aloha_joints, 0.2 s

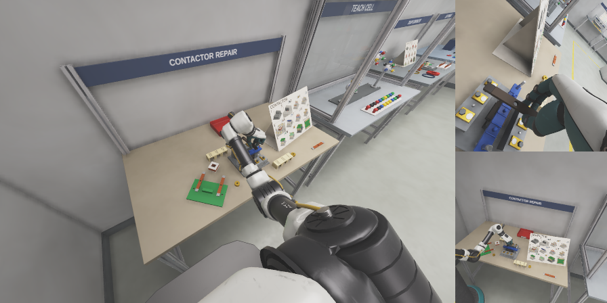R joints 29 18 80 -21 -103 73, 488 -464 155, 0 0 -100, 4 -100 0, 11, tips 15 33 124, 24 59 126, 6 58 125, -10 42 56, -22 41 51. Torso joints 455. Base. Head -31 46. Camera 61 -43 709, 59 -36 -72, -52 -85 0
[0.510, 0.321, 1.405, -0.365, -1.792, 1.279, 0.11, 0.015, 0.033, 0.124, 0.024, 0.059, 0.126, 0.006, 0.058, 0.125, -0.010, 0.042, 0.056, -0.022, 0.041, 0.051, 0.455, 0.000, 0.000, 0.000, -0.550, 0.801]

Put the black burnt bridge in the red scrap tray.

[0.509, 0.328, 1.403, -0.357, -1.789, 1.281, 0.00, 0.017, 0.054, 0.116, 0.021, 0.046, 0.121, 0.006, 0.049, 0.121, -0.011, 0.042, 0.056, -0.021, 0.041, 0.052, 0.455, -0.003, -0.014, 0.030, -0.549, 0.801]
